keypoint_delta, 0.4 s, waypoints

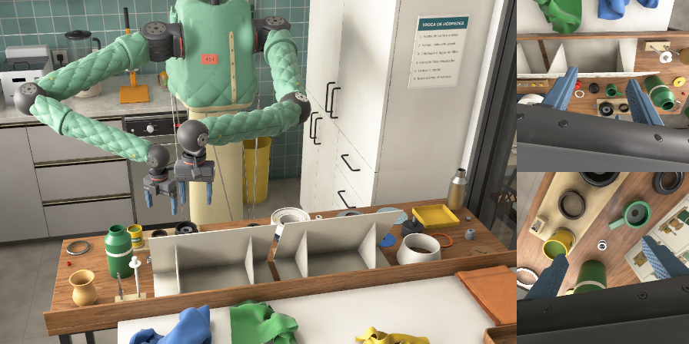R -344 1078 1697, 0 100 0, 89 0 -45, 98. L -177 848 1380, 0 100 0, -100 0 4, 64. Base. Camera 2081, 0 48 88, 100 -1 0

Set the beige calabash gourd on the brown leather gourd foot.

R414475384499499500499499500 L500500500 B500500500
